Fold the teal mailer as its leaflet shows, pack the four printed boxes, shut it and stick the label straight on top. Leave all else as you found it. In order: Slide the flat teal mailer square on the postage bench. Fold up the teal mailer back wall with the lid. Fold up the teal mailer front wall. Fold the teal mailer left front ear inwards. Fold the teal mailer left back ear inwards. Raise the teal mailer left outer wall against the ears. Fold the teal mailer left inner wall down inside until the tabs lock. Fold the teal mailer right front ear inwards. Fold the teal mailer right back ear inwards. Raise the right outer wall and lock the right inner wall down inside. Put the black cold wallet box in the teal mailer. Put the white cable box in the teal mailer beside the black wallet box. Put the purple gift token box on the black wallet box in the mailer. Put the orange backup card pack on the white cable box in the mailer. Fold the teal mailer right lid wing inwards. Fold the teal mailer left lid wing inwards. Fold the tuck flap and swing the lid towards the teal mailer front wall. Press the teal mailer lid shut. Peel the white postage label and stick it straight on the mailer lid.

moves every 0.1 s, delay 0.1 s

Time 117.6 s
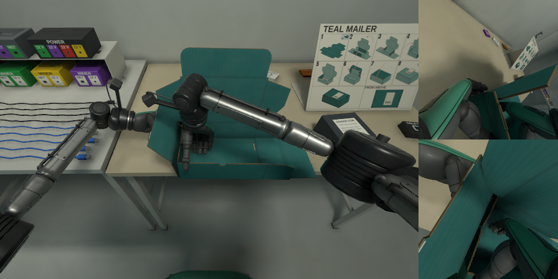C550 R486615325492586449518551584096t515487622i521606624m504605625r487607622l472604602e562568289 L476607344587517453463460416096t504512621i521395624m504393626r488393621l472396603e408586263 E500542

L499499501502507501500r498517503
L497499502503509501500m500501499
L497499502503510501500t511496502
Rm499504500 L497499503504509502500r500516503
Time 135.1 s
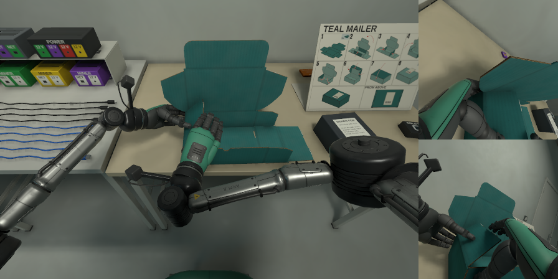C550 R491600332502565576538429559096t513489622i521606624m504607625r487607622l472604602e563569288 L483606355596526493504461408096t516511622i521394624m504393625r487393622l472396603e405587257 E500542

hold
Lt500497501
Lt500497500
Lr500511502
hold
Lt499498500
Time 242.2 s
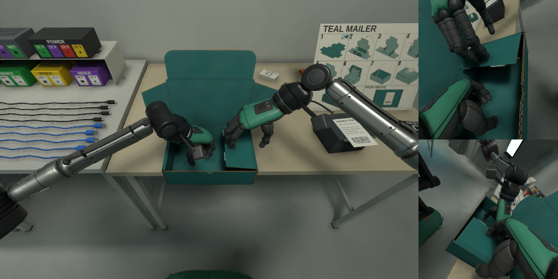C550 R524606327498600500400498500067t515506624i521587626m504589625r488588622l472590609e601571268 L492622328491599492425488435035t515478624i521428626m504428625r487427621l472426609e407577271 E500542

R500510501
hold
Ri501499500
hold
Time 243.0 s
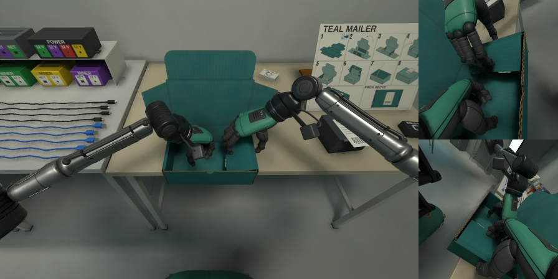C550 R524610327500600500400500500058t515510624i521582625m504584625r488584622l472583609e600572268 L492622328491599492425488435035t515478624i521428626m504428625r487427621l472426609e406577271 E500542

R500507501500500497500t500504500i500495500m500495500r500495500l500494500
R500507501500500495500t500499500i500495500r500495500l500494500 Li500493501
R501507501500500493500i500495500m500496500r500495500l500494500
R501507501500500492500i500495500m500496500r500495500l500494500
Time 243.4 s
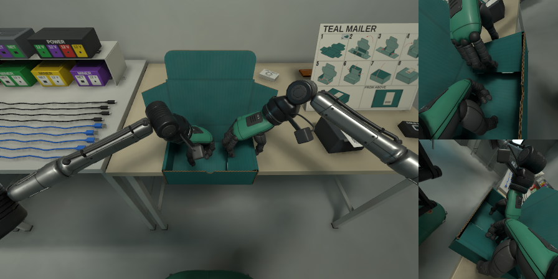C550 R524612327507600501400507500053t515511624i521578625m504580625r488578622l473576609e599572269 L492622328491599492425488435035t515478624i521428626m504428625r487427621l472426609e406577271 E500542

R502508501499500493500t500509500i500497500m500499500r500497500l500501500
R503509501499500494500 Li501493501
R503508501500500494500t500509499i500497500m500499500r500498500l500501500
R502509501500500494500t500506499i500496500m500497500r500496500l500498500
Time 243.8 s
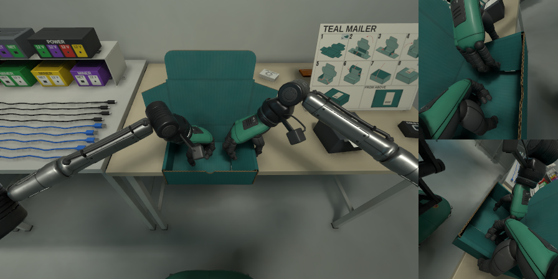C550 R525615327516599500401516501044t515518624i521575625m504579625r488574622l473576609e597572270 L492622328491599492425488435035t515478624i521428625m504428625r487427621l472426609e406577271 E500542

R502509501500500495500i500495499l500497500
R503509501500500499500t500504500i500496500m500497500r500497500l500497500
R505508501500500504500t500504500i500497500r500498500l500497500
R506507501500500507500t500504500i500497500m500498500r500498500
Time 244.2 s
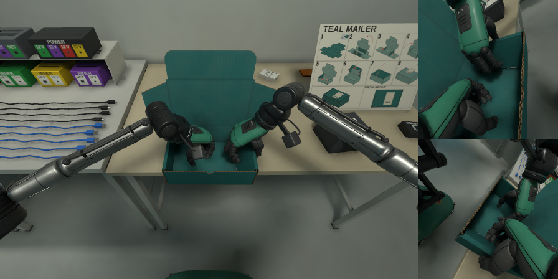C550 R527618327517598500402517501036t515522624i521571625m504575625r488570622l473572609e598572270 L492622328491599492425488435035t515478624i521428625m504428625r487427621l472426609e407577271 E500542

R506505502500500509500t500504500i500497500m500497500r500497500l500497500
R507503502500500511500t500504500i500497500m500497500r500497500
R508501502500500513500i500496500m500497500r500497500l500497500e511499487
R507500502500500511500t500503499m500497500r500498499l500497500
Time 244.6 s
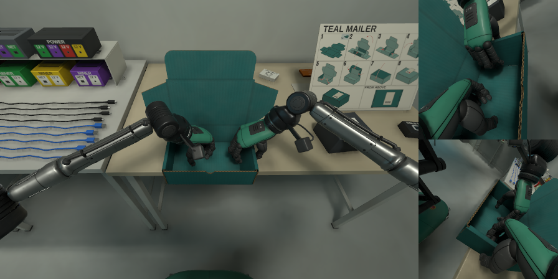C550 R528620327502600500400502500029t515527624i521570625m504571625r488569622l473569609e602573265 L492622328491599492425488435035t515478624i521428625m504428625r487427621l472426609e407577271 E500542

Rt500504499i500494499m500497500r500498499l500497500
Rt500505499i500493499m500497500 Li501494501
R500501501t500505499i500492498l500498500 L500501501500500500500
Rt501505499i500491498m500496499
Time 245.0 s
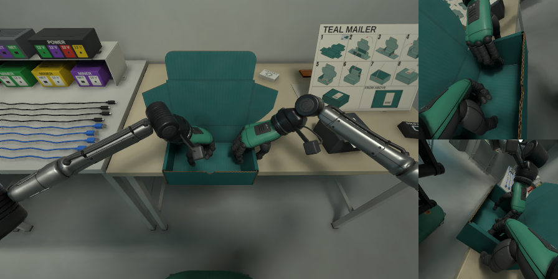C550 R529620327497600500400497500023t515530623i521568625m504569625r488568621l473566609e603573263 L492622328491599492425488435036t515478624i522426626m504428625r487427621l472426609e406577271 E500542

Rt501507498r500499500l500498500 Li500496501
R501500500t501508498i499492499 Li499500500
Rt501510498m500497500r500499500 Li499501500
Rt501511497i499491498 Li499502500
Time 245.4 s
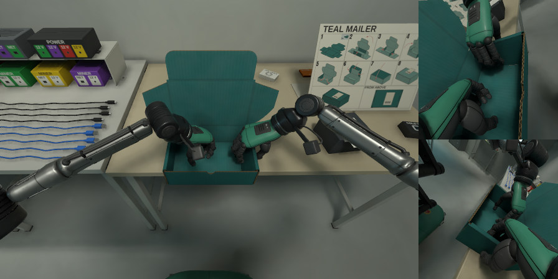C550 R529619327497600500400497500022t515531623i521567626m504568625r488568622l473564609e603573263 L492622328491599492425488435037t515478624i521424626m504428625r487427621l472426609e406577271 E500542

R502500500500500503500t501513496i500489497m500495499r500498500l500499500 L497507500498500502500
R504500500499499506500t501514496i500488497l500498500 L495514499497500504500i500503500
R504500500499500506500t502515496i500487497m500494498r500497499 L494517498497499504500i499503500
R504500500500500504500i499486496m500493498r500496499l500499500 L493517497497499504500i499504500
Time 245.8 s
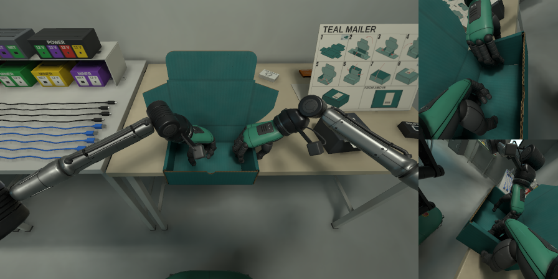C550 R529620327491600500400491500021t515532623i521568626m504568626r487568622l473564609e603574262 L492622329491599492425488436037t515478624i522425625m504428625r487427621l472426609e407577272 E500542

Rt502516495i499484496m500492498
Li499504500
Rt503517494i500483495m501491497l501497500 Li499505500
Rt503518494i500482495r501496499
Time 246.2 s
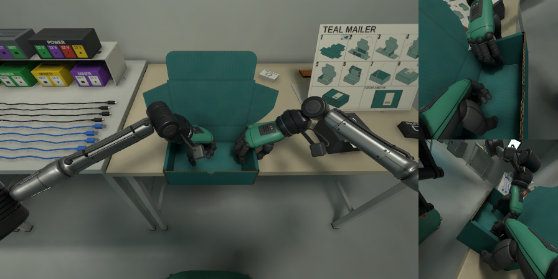C550 R529620327489599500401489499020t515533623i521567626m504568626r487567622l472565609e603574261 L492622329491599492424488436037t515478624i521425625m504428625r487427621l472426609e407577271 E500542

Rt503519493i499482494 Li499506500
Rt503521492i499481494m500491497r500496499l500497499 Li499506500
Rt503522491m500491497l500497499 Li499507500
hold
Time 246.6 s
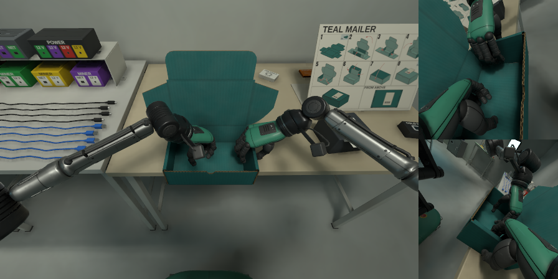C550 R530620327489599500401489500013t515536622i521563626m504564625r487564621l473562609e603574261 L492622329491599492424488435036t515478624i521426625m504428625r487427621l472426609e407577271 E500542

Rt503523490i499483494m500492497r500497499 Li499507500
Rt503524490i499483494 Li499507500
Rt504524489i499482493m500492497r501497500l500498500 Li499508500
Rt504524489i499482494l500498500
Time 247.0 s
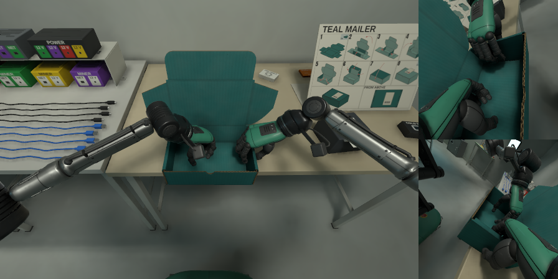C550 R530620327490599500401490500004t515540621i521559625m504560624r488562621l473561609e603574261 L492622329491599492425488435035t515478624i521429625m504428625r487427621l472426609e407577271 E500542

Rt503523489i499483493m501493498r500498500l500497500
Rt503524488i498482493r500497499l501497499
Rt504526487i498481493m501492498l501496499
Rt504528486i499481492m500492497 Li499505500
R499498502500500501500t504530485i500480492m500492497
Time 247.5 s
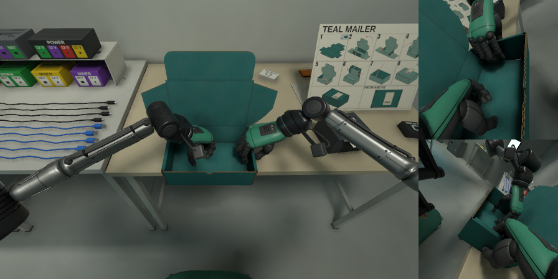C550 R530620327489599500401489500004t516540622i522558625m505559624r488560621l473560609e603574261 L492622329491599492425488435035t515478624i521429625m504428625r487427621l472426609e407577271 E500542

R500498501500500502500t504531483i498479490m500491496
Rt504532482i495478490
R501498501500501501500 Li500503500
R501497502500501502500
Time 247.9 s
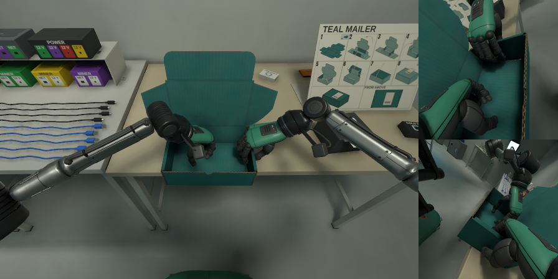C550 R530620327487599500401487499003t516540622i519558625m504558625r488560620l473560609e604574261 L492622329491599492425488435035t515478624i521429625m504428625r487427621l472426609e407577271 E500542

hold
hold
R501498503 L494505498i499503501
R501499503 L495494499
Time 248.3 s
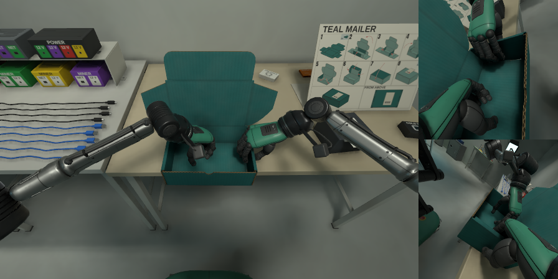C550 R530620327486599500401486499003t516540622i519558625m504558625r488560620l472560609e604575260 L491622328490599491425486435035t515478624i521429626m504428625r487427621l472426609e407577272 E500542

L498479499i499503500
R500500502 L500464498i500499499
R499500510500500500500t503532482i501476488r500498500l500500501 L499456495i501497499
R497500520 L494455493i501497500
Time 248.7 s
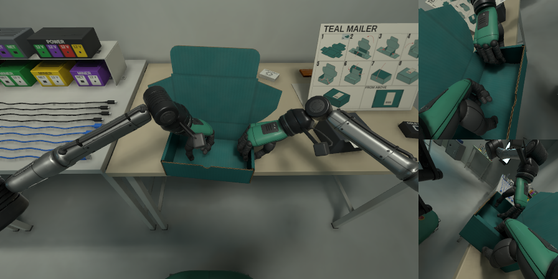C550 R530619329486599500401486500003t516540622i519558626m504558624r488558620l473558609e603575262 L491609327488599490425484436034t515478624i520430625m504428625r487427621l472426609e407573274 E500542

R496500526500499500500 L483462489
R496501528i498477489r500497499l500498499 L471470484i500499500
R496500528 L464479480
R497499525 L460485478
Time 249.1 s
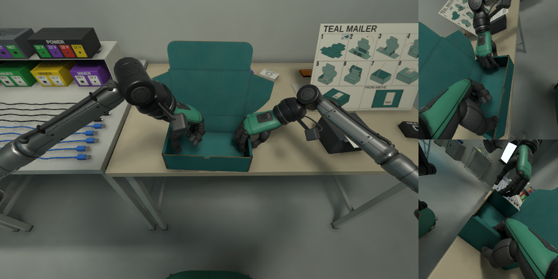C550 R528619340486599499401486499003t516540622i520558625m504558624r488558620l473558609e595575270 L480596321487599490425484435035t515478624i521428625m504428625r487427621l472426609e397568270 E500542

R498499515 L458488477e462481469
L461489478
R500500500 L476493486
L492498495
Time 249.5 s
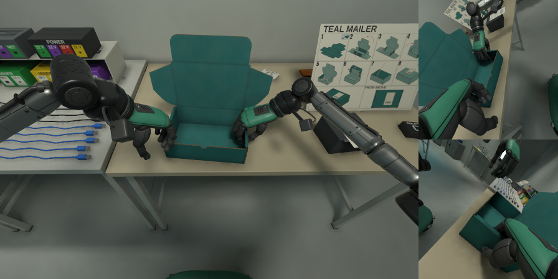C550 R528619345486599500401486499003t516540622i519558625m504558624r488557620l473557609e592574273 L466591313488599490425484435035t515478624i521428625m504428625r487427621l472426609e384561259 E500542

Rt502532483i500476489
hold
hold
hold
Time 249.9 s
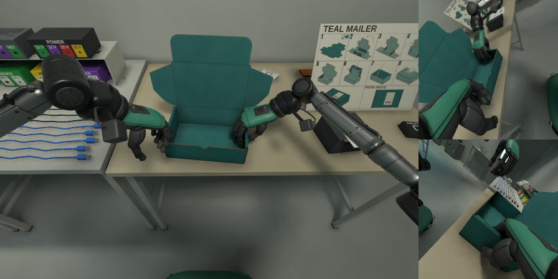C550 R528619344486599500401486499003t517541622i521559626m504558624r488557620l473557609e592574273 L465591312487599489425483435035t515478624i521428625m504428625r487427621l472426609e384560258 E500542

R500499499500499500500 L499500499
R499499498 L498500500
hold
Rt500531483m500492497
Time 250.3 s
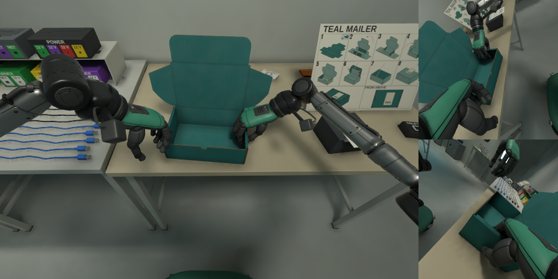C550 R528619344486599499401486498003t516541622i521559626m504558625r488557620l473557609e592574273 L465591312487599489425483435035t515478624i521428625m504428625r487427621l472426609e384560258 E500542

L500500499
hold
Rt499520491i499485494m501495498
Rt500504499i500497500m500499500r500499500 L500500500
Rt500499500i500501500m500501500r500501500l500501500
Rt500499500i500501500m500502500r500502500l500502500
Rt500499499i500502499m500502499r500503500l500503500
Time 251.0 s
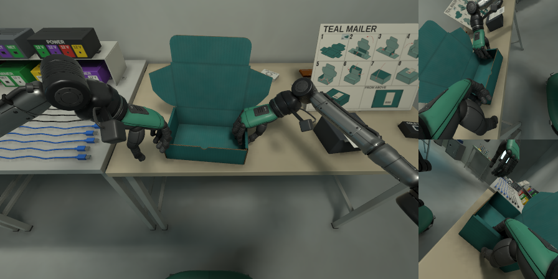C550 R528619344486599499401486498007t517538623i521561626m504559625r488558620l473558609e592574273 L465591312487599489425483435035t515478624i521428625m504428625r487427621l472426609e384560258 E500542

Rt500498499i500502499m500503499r500503500l500503500
Rt499493500i500505499m500505500r500506500l500507500
Rt499492502i500504500r500504501
Ri500502500m500502501r500503501l499505501
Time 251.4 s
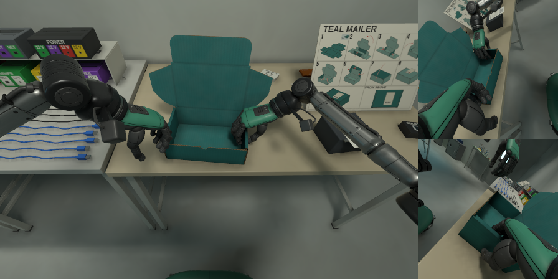C550 R528619344486599499401486498018t516532623i522565625m504564625r488564621l473565609e592574273 L465591312487599489425483435035t515478624i521428625m504428625r487427621l472426609e384560258 E500542

Rt499497501
hold
hold
R500495499500502499500
R499482499500507497500
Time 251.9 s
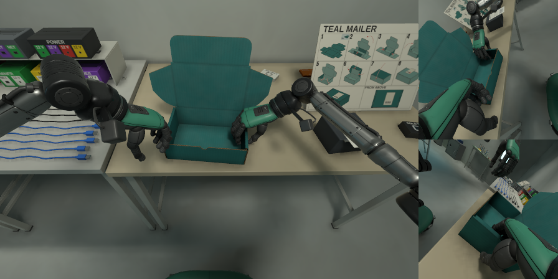C550 R528619344486599499401486499021t515529624i522565625m504565626r488565621l472567610e592574273 L465591312487599489425483435035t515478624i521428625m504428625r487427621l472426609e384560258 E500542

R498471498500509495500
R499467498500506495500
R501469497500502496500
R507473493500501497500e511487500
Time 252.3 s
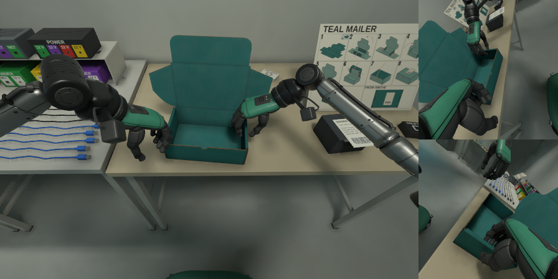C550 R528606343493600501401493508021t515529624i522565625m504565626r488565621l472567610e596570273 L465591313487599489425483435035t515478624i521428625m504428625r487427621l472426609e384560258 E500542

R510481490
R507491494
R502498498
R500500500
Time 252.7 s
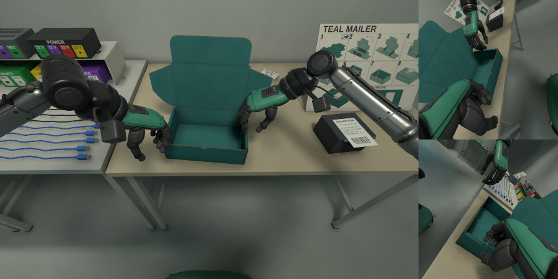C550 R530601341494600501401494509021t515529624i521565625m504565626r488565621l472567610e599567272 L465591313487599489425483435035t515478624i521428625m504428625r487427621l472426609e384560258 E500542

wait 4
R501500500
hold
hold
hold
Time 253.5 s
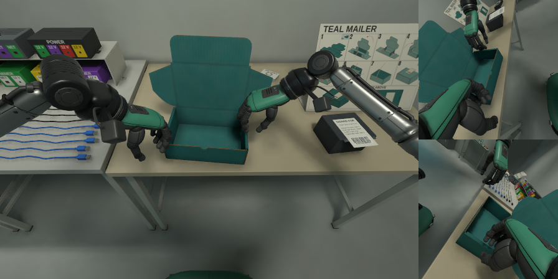C550 R531601341494600501401494509021t515529624i522565625m504565626r488565621l472567610e599567272 L465591312487599489425483435035t515478624i521428625m504428625r487427621l472426609e384560258 E500542

R500503499
R499506499500501500500
R499507499
R500507499
R500507500
